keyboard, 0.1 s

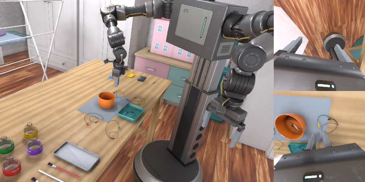R -51 593 1199, 0 100 0, 14 0 99, 22. L 352 443 594, 0 100 0, -56 0 83, 110. Base. Camera 693, 6 46 88, 99 -13 0

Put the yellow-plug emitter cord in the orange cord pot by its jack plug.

-
